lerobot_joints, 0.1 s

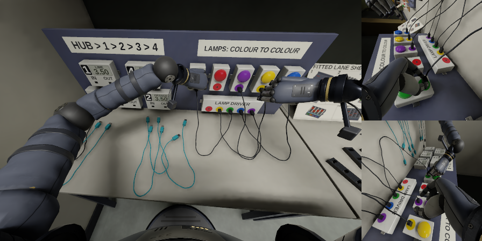R joints 72 93 -57 125 108 -45 -72, 479 -313 1060, 75 -6 -66, 8 100 0, 18, tips 15 23 125, 15 70 125, 6 44 74, -10 40 66, -21 39 59. L joints 78 20 -67 98 57 -57 -34, 603 -71 1025, 74 -6 -67, 8 100 0, 2, tips 18 -35 124, 16 -59 126, 6 -45 63, -10 -43 56, -22 -42 51. Torso joints 621. Base. Head 0 48. Camera 126 0 1331, 67 0 -74, 0 -100 0
{"right_j1.pos": 72.3, "right_j2.pos": 92.8, "right_j3.pos": -56.9, "right_j4.pos": 124.8, "right_j5.pos": 108.5, "right_j6.pos": -44.9, "right_j7.pos": -72.1, "right_grip.pos": 19, "right_thumb_x.pos": 15.2, "right_thumb_y.pos": 23.5, "right_thumb_z.pos": 124.5, "right_index_x.pos": 15.2, "right_index_y.pos": 69.6, "right_index_z.pos": 125.4, "right_middle_x.pos": 6.0, "right_middle_y.pos": 43.8, "right_middle_z.pos": 74.3, "right_ring_x.pos": -10.0, "right_ring_y.pos": 40.2, "right_ring_z.pos": 65.7, "right_little_x.pos": -21.1, "right_little_y.pos": 39.5, "right_little_z.pos": 59.2, "left_j1.pos": 78.1, "left_j2.pos": 20.1, "left_j3.pos": -67.2, "left_j4.pos": 98.1, "left_j5.pos": 56.8, "left_j6.pos": -57.0, "left_j7.pos": -33.7, "left_grip.pos": 2, "left_thumb_x.pos": 17.8, "left_thumb_y.pos": -34.5, "left_thumb_z.pos": 124.2, "left_index_x.pos": 16.1, "left_index_y.pos": -59.0, "left_index_z.pos": 125.6, "left_middle_x.pos": 6.4, "left_middle_y.pos": -44.6, "left_middle_z.pos": 63.2, "left_ring_x.pos": -10.1, "left_ring_y.pos": -42.7, "left_ring_z.pos": 56.5, "left_little_x.pos": -21.5, "left_little_y.pos": -42.0, "left_little_z.pos": 51.3, "t1.pos": 621.3, "forward.pos": 0.0, "left.pos": 0.0, "turn_left.pos": 0.0, "pan.pos": 0.0, "tilt.pos": 48.0}

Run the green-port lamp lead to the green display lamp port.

{"right_j1.pos": 72.2, "right_j2.pos": 92.1, "right_j3.pos": -56.9, "right_j4.pos": 124.3, "right_j5.pos": 108.0, "right_j6.pos": -45.1, "right_j7.pos": -71.9, "right_grip.pos": 19, "right_thumb_x.pos": 15.2, "right_thumb_y.pos": 23.9, "right_thumb_z.pos": 124.6, "right_index_x.pos": 15.0, "right_index_y.pos": 69.6, "right_index_z.pos": 125.4, "right_middle_x.pos": 6.0, "right_middle_y.pos": 43.8, "right_middle_z.pos": 74.8, "right_ring_x.pos": -10.1, "right_ring_y.pos": 40.1, "right_ring_z.pos": 65.3, "right_little_x.pos": -21.5, "right_little_y.pos": 39.6, "right_little_z.pos": 58.6, "left_j1.pos": 78.0, "left_j2.pos": 19.9, "left_j3.pos": -67.2, "left_j4.pos": 95.6, "left_j5.pos": 57.5, "left_j6.pos": -56.0, "left_j7.pos": -35.8, "left_grip.pos": 0, "left_thumb_x.pos": 20.5, "left_thumb_y.pos": -69.8, "left_thumb_z.pos": 106.8, "left_index_x.pos": 23.2, "left_index_y.pos": -23.2, "left_index_z.pos": 106.0, "left_middle_x.pos": 6.3, "left_middle_y.pos": -44.6, "left_middle_z.pos": 63.4, "left_ring_x.pos": -10.5, "left_ring_y.pos": -42.2, "left_ring_z.pos": 56.3, "left_little_x.pos": -21.1, "left_little_y.pos": -42.0, "left_little_z.pos": 51.4, "t1.pos": 621.2, "forward.pos": 0.0, "left.pos": 0.0, "turn_left.pos": 0.0, "pan.pos": 0.0, "tilt.pos": 48.0}
